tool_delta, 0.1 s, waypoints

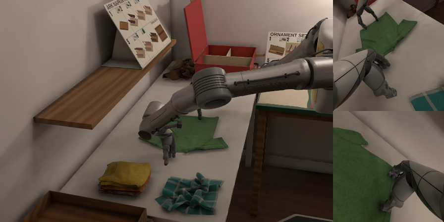R 79 871 1671, -3 100 1, -96 -3 29, 87, tips 10 -1 134, 25 102 135, 6 102 135, -11 103 131. L -20 851 1278, 4 96 -27, -19 -26 -95, 75, tips 11 -6 134, 25 -96 135, 7 -97 135, -11 -97 132. Base. Camera 888, -2 45 89, 100 4 0

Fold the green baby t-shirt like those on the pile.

R500494465500500500499t500503501i500500500m500500500r500500500 L500501500500499500499t500501500i500500500m499501500r500499499 B500500500
